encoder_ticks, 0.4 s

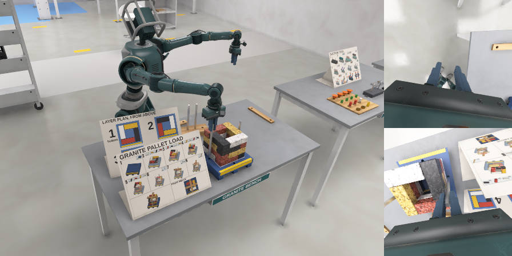R joints 106 46 -109 42 -78 93 40, 569 -488 255, 1 0 -100, -71 -70 -1, 11. L joints 104 39 -100 37 -83 98 27, 594 438 273, 0 1 -100, 49 -87 0, 32. Torso joints 406. Base. Camera 674 -1660 1034, -15 82 -56, 98 21 5
3256,2573,813,2523,1166,3110,2499,11,3227,2488,912,2470,1105,3159,2358,32,406,0,0,2048

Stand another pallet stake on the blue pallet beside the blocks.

3251,2581,812,2542,1161,3093,2509,0,3227,2488,912,2470,1105,3159,2358,32,406,0,0,2048
